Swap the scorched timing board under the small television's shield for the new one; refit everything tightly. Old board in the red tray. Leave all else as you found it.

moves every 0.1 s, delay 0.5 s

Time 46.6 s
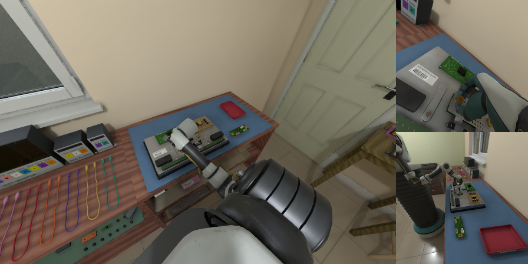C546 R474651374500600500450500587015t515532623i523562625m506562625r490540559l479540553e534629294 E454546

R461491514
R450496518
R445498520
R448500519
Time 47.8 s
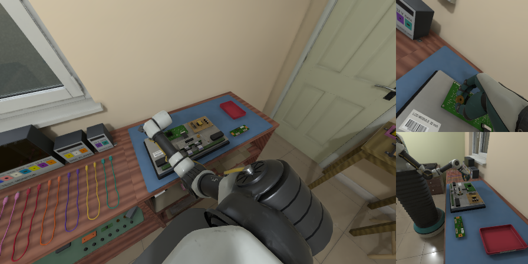C547 R443650386500600499450501586014t515532624i524561625m506562625r490542556l478542551e499620302 E454546

hold
Rt501509497i499495499m500495498
Rt501504499i499498499m500498499
Rt500499500i500501500m500501500
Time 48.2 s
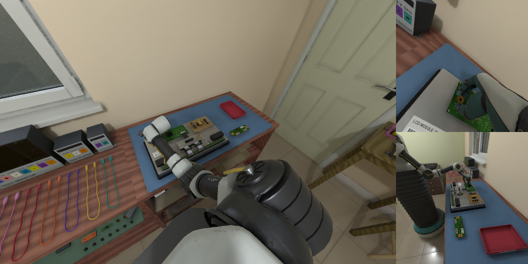C547 R441659387500600499450501587014t515532624i524561625m506562625r490543556l478542551e498620301 E454546

Rt500497500i500503500m500503500
Rt500495500i500505500m500505500
Rt500488500i500512500m500511500r500499502l500500502
Rt500487500i500510500r500498506l501498505
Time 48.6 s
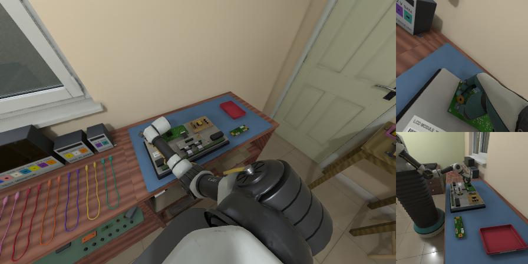C546 R441659387500600500450500587014t515532624i524561625m506562625r490543555l478542551e498620301 E454546

Rt500488500m500506500r500499504l501497506
Rt500496500m500503500r500499507l500498503
Rt500502500i499502500l500500502
R500497499i499501500r500499505l500500502
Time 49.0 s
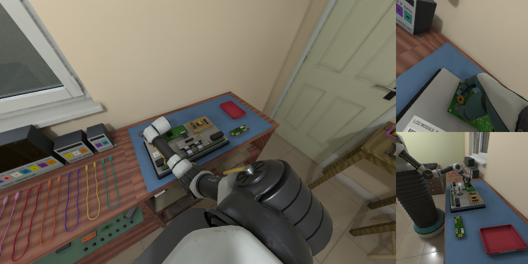C546 R441660387500600499450500587020t515530624i524564625m506565625r490543555l478542551e498620301 E454546

R500486499r500500502
R501472500t500504500i500499500m500499500r500500501l501499502
R515467501t501508499i500496500m500496499r500500499l501500500
R532473501t500502500i501500500m500499500r500500501l501500501
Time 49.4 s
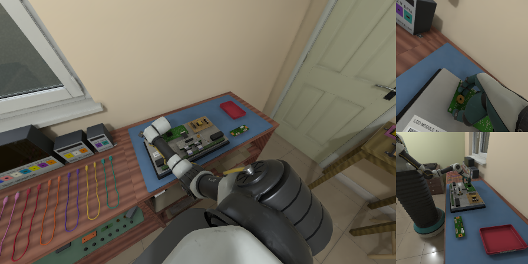C546 R441660387500600499450500587041t515517624i524573625m506573625r490541561l478540556e498621301 E454546

R550485501t500498500l500500501
R558492502r500500501
R563498503
R562498504
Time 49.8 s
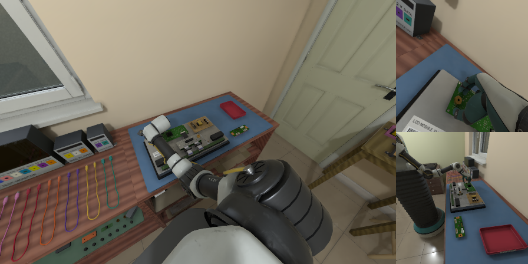C547 R441655387500600500450500587039t515520624i523574625m506574625r490540566l478540558e498620301 E454546

R562498503
R561498502i500499500
R562498502
R561499503
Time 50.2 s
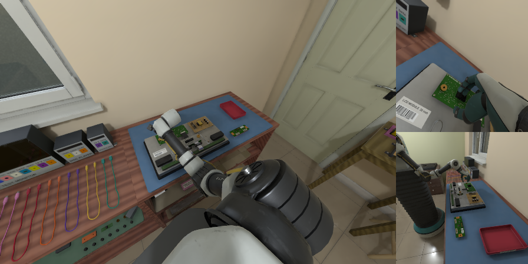C546 R457649388500600500450500587036t515522624i524574625m506573625r490540566l478539559e513624304 E454546

R549502502
R534505501
R517505500
hold
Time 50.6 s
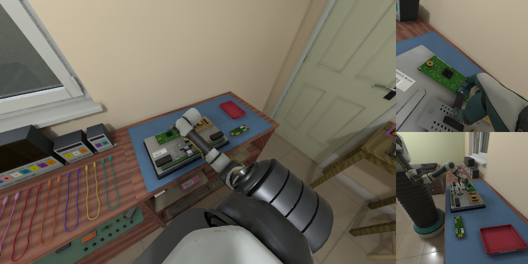C547 R481649389500600500450500587037t515521624i524574625m506573625r490540566l478539559e540622307 E454546

hold
hold
hold
R500499499500518500500
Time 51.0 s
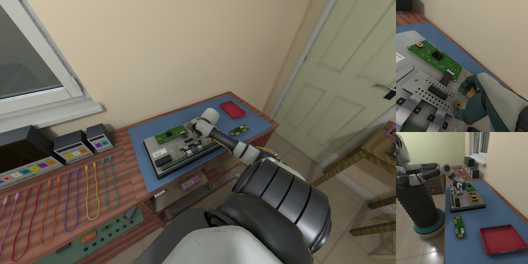C547 R500650390500600500450500587037t515521624i524573625m506573625r490540566l478539559e566609310 E454546

R500499499500537500500
R498499499500549500500
R498498499500550499500
R498499499500550499500
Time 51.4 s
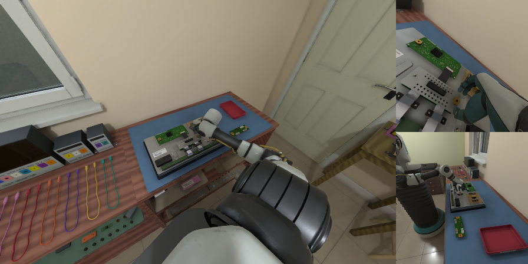C547 R502651390500600500450500587037t515521624i524573625m506573625r490540566l478539559e569608310 E454546

R499499499500548499500
R499504500500532499500
R499508500500515499500
R500511499
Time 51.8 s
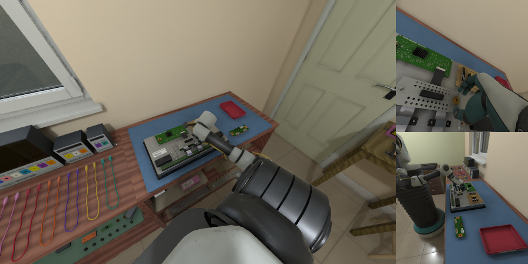C547 R502651390499600499486500599037t515521624i524573625m506573625r490540566l478539559e558617306 E454546

R500508499
hold
R500500499
hold
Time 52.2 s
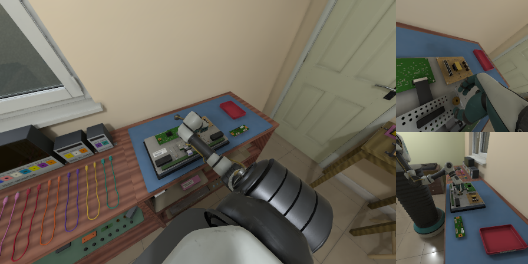C546 R502651390499600499543501590037t515521624i524573625m506573625r490540566l478539559e537624304 E454546

hold
Rt500511500i500489500m500489500
hold
Rt500511500i499488500m500488500
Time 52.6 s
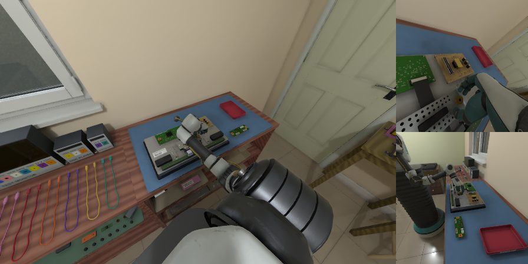C546 R502655390500600499545501589037t515521624i524573625m506573625r490540566l478539559e535625303 E454546

R499499499t500502500i499499500m500499500
Rt501507498i499498499m500499499r500500498l501500499
Rt501514495i499495498m500496497r500500497l501500497
Rt502518494i499492497m499493497
Rt502516494r500500497
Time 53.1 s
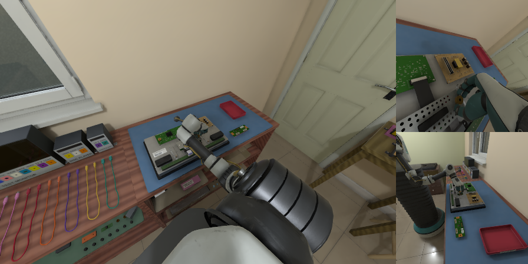C546 R502655390500600499545501589019t515529624i524564625m506564625r490540566l478539559e535625303 E454546

Rt502517494i499491497m500492497r500500497l501500498
Rl501501498
R500498500501493500500t503517495m500494498r500500497l500501498
R500498500501481500500r500500497l500500498
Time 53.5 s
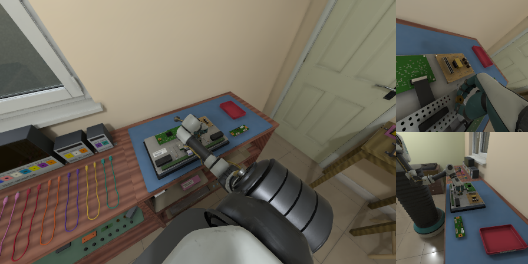C546 R502655390500600499545501589015t515531624i523562625m506562624r490540564l479539557e535625303 E454546

R500498499500470500500
R500498499500466500500r500501497l500501498
R500498500500465500500
R499498500500465500500t499517495l500501498
R499498499500464500500
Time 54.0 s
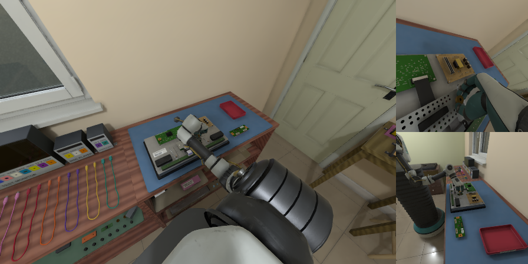C546 R502655390500600500540500592014t515532624i524561624m506561624r490540560l479540554e536625303 E454546

R499498499500464501500t498517494r500501499l500501499
R499498499500465501500
R499498499500465501500
R499498499501465501500m500494497r499501499
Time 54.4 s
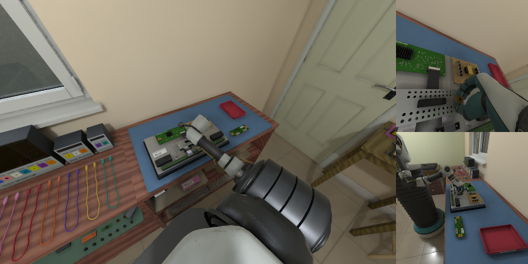C546 R502655390500600499498501600013t517532624i524561625m506560624r490541557l479541552e550622303 E454546

R499498500500465501500
R499498500500472500500
R499498500500484500500
R499498499
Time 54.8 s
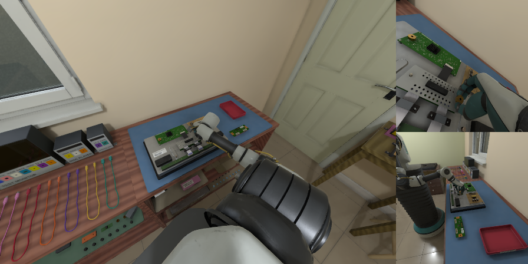C547 R502655390500600499453501588013t516532624i524561625m506561624r490542556l478542551e564613307 E454546

hold
hold
Rt500508498i499496499m500497499
Rt501500500i500500501m500499500
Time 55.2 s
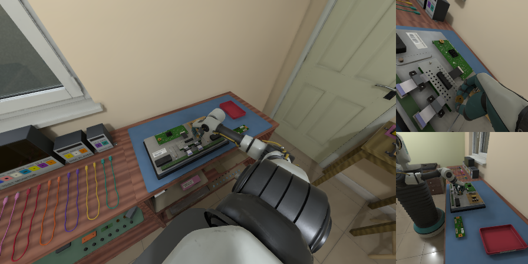C547 R502655390500600500421500562013t515532624i524561625m506561624r490542556l478542551e570604312 E454546

Rt500498500i500502500m500502500
Rt500496500i500504500m500504500
Rt499490500i500511500m500511500r500499502l500499501
Rt500488500i500512500m500513500r501497503l501497503
Rt500491500m500510501r500498506l500499504
Rr500499504l501498504
Rr500500503l501499506
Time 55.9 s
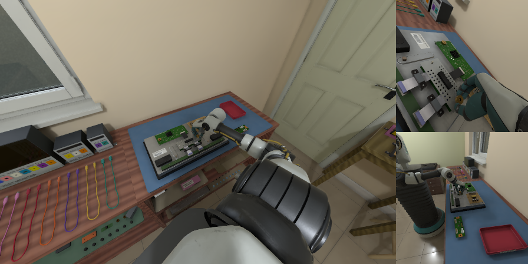C547 R502655390500600500420500560017t515530624i524563625m506562624r490542556l478542551e571603313 E454546

Rm501500500r500500502l501499504
R499499499500509500500r500500502
R499499499500524500500r500500502l500500501
R499499499500537500500r500500502l500500501
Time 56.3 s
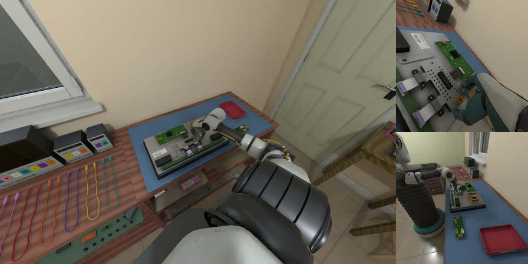C547 R502655390500600500420500560041t515519624i524575625m506575625r490540560l478540554e571603313 E454546

R498498501500531500500r500500502
R496497505r500500502
R494497508
R494498509
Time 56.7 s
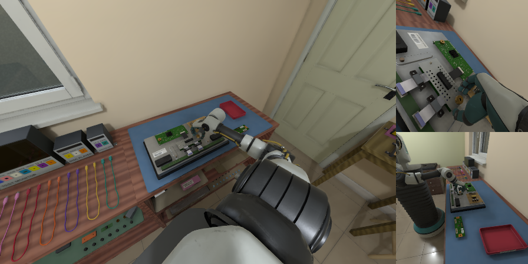C547 R502655390500600500424500566042t515518624i524575625m507575625r490540563l479539559e571603313 E454546

R498499509
R502498510
R502498511
R500498512t499505500
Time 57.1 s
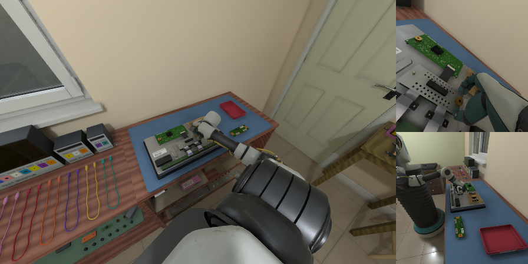C546 R501655392499600500450500587042t515518624i524575625m507575625r490540566l479539559e566611309 E454546

R496499512t499508500
R491498510t500509500
R487498506t501510499
R485497502t503509499
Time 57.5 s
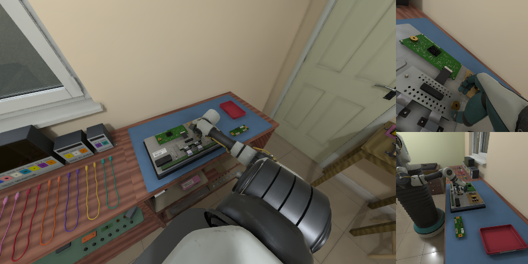C546 R501655395500600499450501586047t516513624i524575625m507575625r490540566l479539559e562612310 E454546

R485498496t505507500
R488498490t506503500
R494498487t505500501
R501498487t503497500
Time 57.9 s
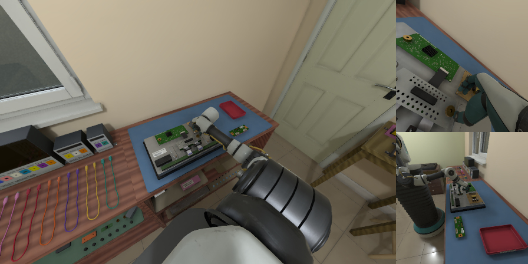C547 R500655399500600499449500586044t511516624i524575625m507575625r490540566l479539559e557613312 E454546

R506499489t500495500
R509499490t498492501
R511499493t496489501
R513499497t493488501
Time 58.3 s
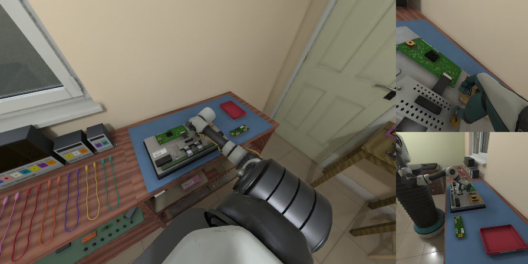C547 R495655398500600499449500586036t516524624i524575625m507575625r490540566l479539559e553615311 E454546

R513499502500500499500t492488501
R512499507t489491500
R508499511t489498500
R501499511t493502500
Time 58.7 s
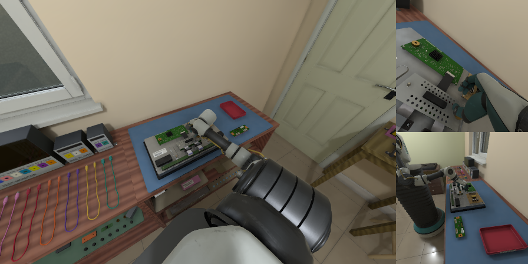C547 R497655394499600500450500586034t521526623i524575625m507575625r490540566l479539559e557615309 E454546

R495498510t500505500
R491497508t504505500
R489498504t505505500
R487498501t506505500
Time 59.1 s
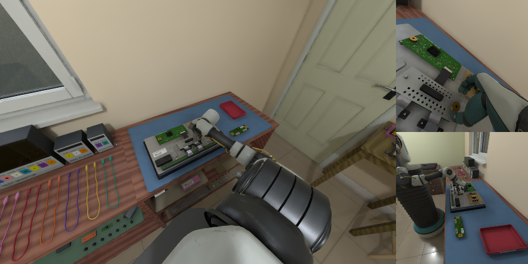C546 R501655396500600500450500587049t514511624i524575625m507575625r490540566l479539559e561612310 E454546

R487498496t506504500
R488498491t508503500
R492498486t511501500
R497499484t511497501
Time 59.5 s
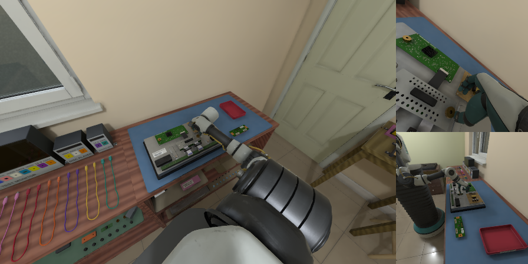C547 R500655399500600500450500586045t510515624i524575625m507575625r490540566l479539559e557613312 E454546

R505500486t507494501
R509500489t504491501
R512499494t500493501
R512499498t497494501
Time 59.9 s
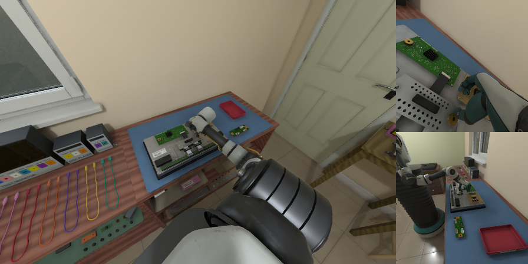C547 R495654398500600500449500586036t512524623i524575625m507575625r490540566l479539559e553615311 E454546

R511498503t494495501
R509498506t492497500
R505498509t491500500
R501498511t490505499
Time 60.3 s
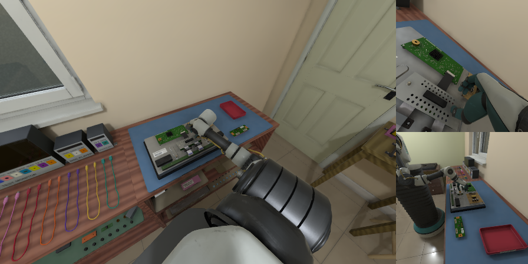C546 R497655394500600500450500586040t522520624i524575625m507575625r490540566l479539559e557615310 E454546

R495498511t493507499
R491498509t496508499
R488499505t500507500
R487498501t503506500
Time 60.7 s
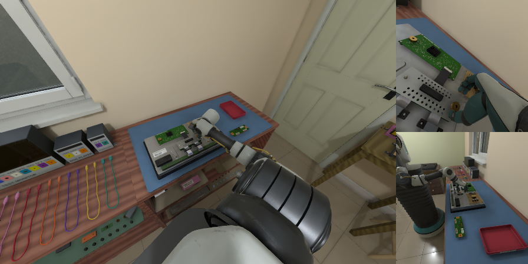C546 R501655396500600499450500587049t520511625i524575625m507575625r490540566l479539559e561612310 E454546

R487498496
R489498491t506501500
R494499487t506498501
R500499485t506496501
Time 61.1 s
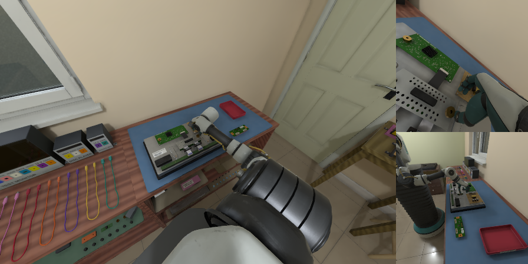C547 R499655399500600499450500586044t509516624i524575625m507575625r490540566l479539559e557613312 E454546

R506499487t504494501
R510499489t503491501
R512499493t500489501
R514499497t496488501
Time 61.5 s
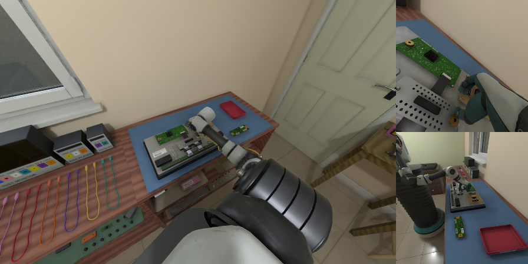C547 R495654398500600500450500586036t512524623i524575625m507575625r490540566l479539559e553615311 E454546

R513499503t493489501
R511499507t491493501
R506499510t491498500
R501498511t493503500
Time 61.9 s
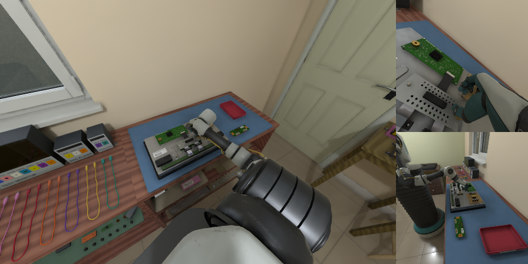C547 R497654394500600500450500586035t521525624i524575625m507575625r490540566l479539559e557615309 E454546

R496498510t496504500
R492498508t499505500
R489499504t501505500
R487498501t503506499
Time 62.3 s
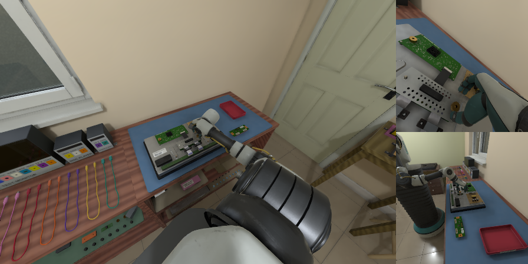C546 R501655396500600500450500587049t516511625i524575625m507575625r490540566l479539559e561612310 E454546

R487498496t506506499
R488498491t508505500
R492498487t511502501
R497498484t512498501
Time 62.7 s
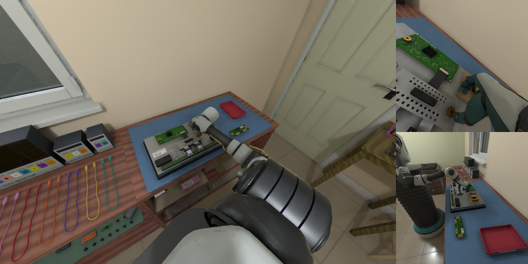C547 R499655399500600499450500586047t509514625i524575625m507575625r490540566l479539559e557613312 E454546

R504499485t510494501
R510500489t505492501
R512500493t502490501
R513499497t498490501
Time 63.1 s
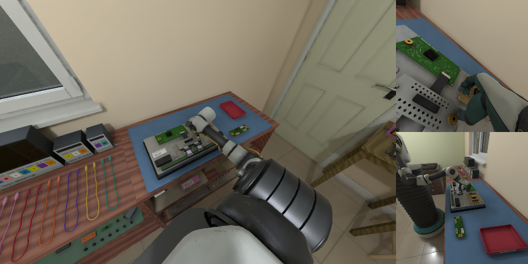C547 R496654398500600500449500586036t508524623i524575625m507575625r490540566l479539559e553615311 E454546

R510499499t494491501
Rt492493501
Rt491498500
Rt493501500
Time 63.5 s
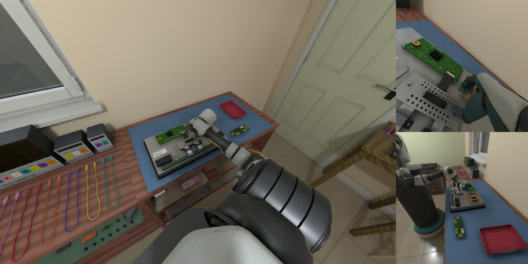C546 R497654394500600500450500586037t522523624i524575625m507575625r490540566l479539559e557615310 E454546

Rt495503500
R500498501t497505500
R503498504t498505500
R504498508t499506500
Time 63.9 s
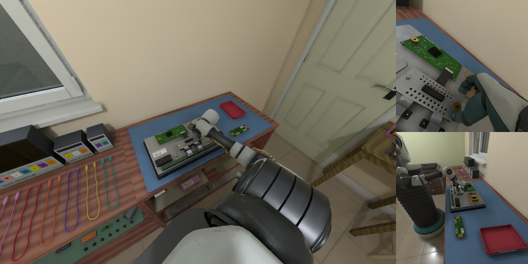C546 R500654394500600500450500586048t519512625i524575625m507575625r490540566l479539559e561613310 E454546

R502498510t499507499
R498499510t501507499
R493498509t502507499
R490498506t503505500
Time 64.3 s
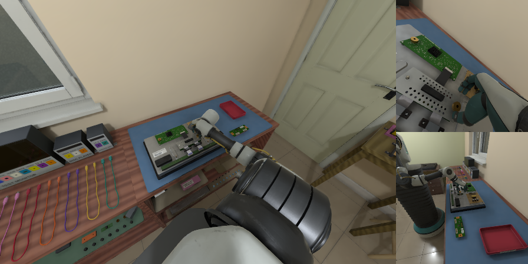C546 R500654395500600500450500586047t513513625i524575625m507575625r490540566l479539559e561613310 E454546

R487498503t504503500
R487499499t505501500
R488499493t505499500
R492498489t505497501
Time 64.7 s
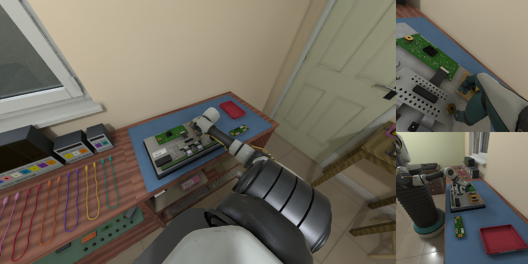C547 R501654398500600500450500586042t511518624i524575625m507575625r490540566l479539559e560612311 E454546

R497499486t503496501
R503499486t502495501
R508499488t501492501
R511499491t499490501
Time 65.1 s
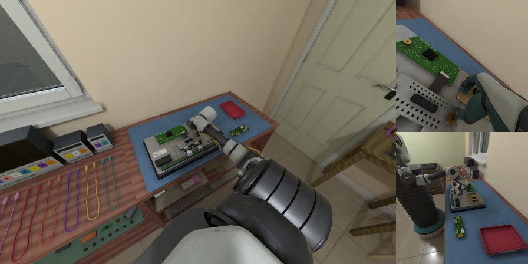C547 R497654400500600500450500586037t514523624i524575625m507575625r490540566l479539559e554614312 E454546

R513500496t496489501
R513499500t493489501
R512499505t491492500
R509498509t491497500
